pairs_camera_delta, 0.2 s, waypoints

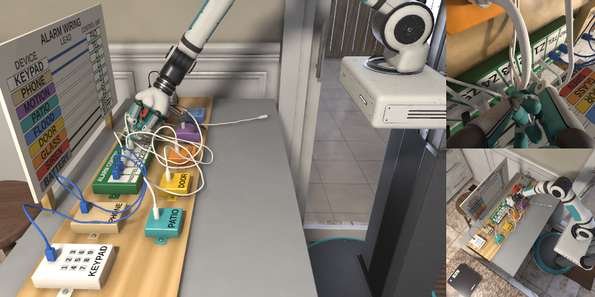R -248 -32 999, -52 85 0, -79 -48 -38, 18, tips 0 32 88, 7 3 142, -6 -9 126, -5 7 144, 18 4 103. Base. Camera 1377, -1 -87 -49

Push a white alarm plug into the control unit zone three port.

position x=-1 y=+8 z=+3 rotation rx=+0.2 ry=+0.2 rz=-0.6 grip=+3 thumb thumb_x=+0 thumb_y=-4 thumb_z=+12 index index_x=-15 index_y=+0 index_z=-9 middle middle_x=-7 middle_y=-8 middle_z=-14 ring ring_x=+10 ring_y=-11 ring_z=-10 little little_x=+2 little_y=+2 little_z=-10 | base forward=+0 left=+0 turn_left=+0.0
